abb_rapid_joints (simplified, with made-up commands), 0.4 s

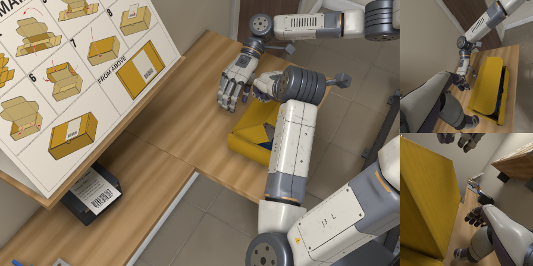R joints 33 22 -42 60 99 -68 -84, 527 -70 861, -9 38 -92, 6 93 37, 66, tips 15 6 124, 21 87 125, 4 87 125, -12 88 121, -26 86 110. L joints 25 31 -51 133 27 -81 23, 390 26 1022, 5 -3 -100, -70 71 -6, 66, tips 15 -6 124, 24 -87 126, 6 -88 125, -10 -40 66, -21 -39 60. Torso joints 842. Base. Camera 176 699 1809, 32 -52 -79, -85 -53 0
T_ROB_R: MoveAbsJ [33.3,22.0,-41.6,60.1,99.3,-67.9,-84.3], v10, fine, tool0;
T_ROB_R: g_MoveTo 66.1;
T_ROB_R: Set_thumb [14.7,6.0,124.1];
T_ROB_R: Set_index [20.6,86.9,125.2];
T_ROB_R: Set_middle [3.8,87.4,125.1];
T_ROB_R: Set_ring [-12.4,88.0,121.5];
T_ROB_R: Set_little [-26.4,86.2,110.0];
T_ROB_L: MoveAbsJ [24.8,30.6,-51.1,133.2,26.8,-81.0,22.5], v10, fine, tool0;
T_ROB_L: g_MoveTo 66.2;
T_ROB_L: Set_thumb [15.1,-6.2,124.3];
T_ROB_L: Set_index [23.9,-87.2,125.6];
T_ROB_L: Set_middle [6.3,-87.6,125.1];
T_ROB_L: Set_ring [-9.7,-40.5,66.0];
T_ROB_L: Set_little [-21.4,-39.1,59.8];
Set_torso [841.9];
Set_base [0.0,0.0,0.0];

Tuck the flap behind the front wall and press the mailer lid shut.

T_ROB_R: MoveAbsJ [33.4,21.8,-41.8,60.3,98.9,-67.5,-83.9], v10, fine, tool0;
T_ROB_R: Set_thumb [14.5,6.6,124.0];
T_ROB_R: Set_index [20.6,87.0,125.2];
T_ROB_R: Set_middle [3.8,88.1,125.1];
T_ROB_R: Set_ring [-12.4,88.1,121.5];
T_ROB_R: Set_little [-27.3,89.7,108.6];
T_ROB_L: MoveAbsJ [21.4,19.9,-55.9,132.0,4.0,-90.7,36.9], v150, fine, tool0;
T_ROB_L: Set_thumb [15.3,-5.9,124.2];
T_ROB_L: Set_index [23.9,-87.7,125.5];
T_ROB_L: Set_middle [6.3,-88.1,125.1];
T_ROB_L: Set_ring [-9.8,-41.0,65.2];
T_ROB_L: Set_little [-20.9,-39.2,59.2];
Set_base [0.0,-0.1,0.0];
